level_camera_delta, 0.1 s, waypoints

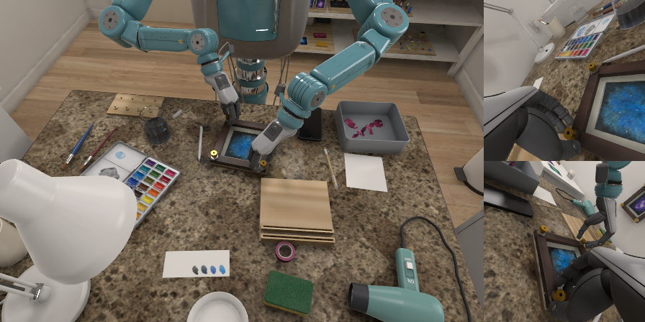R -41 624 649, -1 100 0, 50 1 -87, 23, tips 15 28 124, 24 66 125, 6 67 125. L 58 623 468, 1 100 1, 77 -1 63, 24, tips 16 -28 124, 24 -67 125, 6 -66 125. Base. Camera 672, 0 80 60, 100 0 0

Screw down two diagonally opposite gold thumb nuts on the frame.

R500500500500476499499t500500500i500500500m500500500 L499500500500475500501t500500500i500500500m500500500 B500500500
